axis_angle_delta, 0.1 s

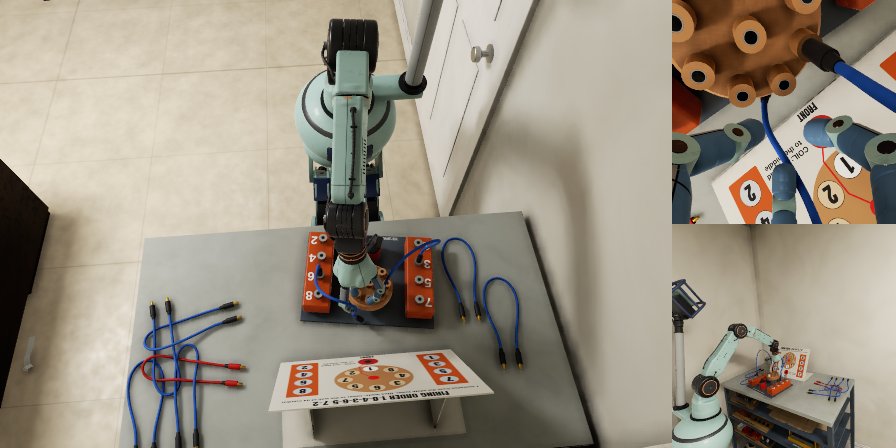R 616 -38 144, 32 9 -94, 89 31 33, 32, tips 0 -24 147, 21 12 147, -20 12 146. Base. Camera 1010 -122 1213, -49 4 -87, 8 100 0

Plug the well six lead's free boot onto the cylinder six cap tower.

position: 0.3 -0.5 -0.3; rotation: 0.46 -0.14 0.88 2.2; gripper: 3.2; thumb: 0.0 0.0 0.0; index: 0.0 0.1 0.0; middle: 0.0 0.0 0.0
base: 0.0 0.0 0.0
